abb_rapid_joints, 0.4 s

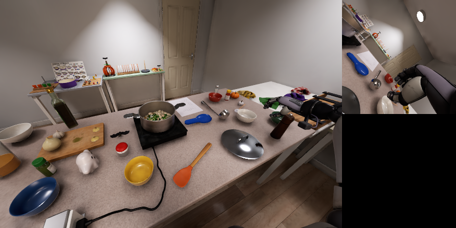R joints 124 111 100 79 -80 -67 -33, 338 -627 1175, 51 -12 -85, 85 -7 52, 27, tips 12 19 104, 17 59 105, 3 59 105, -11 60 102. Torso joints 777. Base. Head -24 35. Camera 129 -40 1466, 74 -33 -58, -41 -91 0
MoveAbsJ [123.9,111.5,99.9,79.1,-80.3,-66.8,-32.8], vmax, fine, tool0;
g_MoveTo 27.4;
Set_thumb [12.5,19.0,104.4];
Set_index [17.4,59.1,105.2];
Set_middle [3.4,58.8,105.0];
Set_ring [-11.1,59.6,102.5];
Set_torso [776.7];
Set_base [0.0,0.0,0.0];
Set_head [-24.3,35.4];

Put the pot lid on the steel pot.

MoveAbsJ [123.9,111.5,99.0,78.8,-79.7,-66.6,-33.4], vmax, fine, tool0;
g_MoveTo 30.2;
Set_thumb [12.5,17.0,104.4];
Set_index [17.4,62.1,105.2];
Set_middle [3.4,61.8,105.0];
Set_ring [-10.1,62.6,102.5];
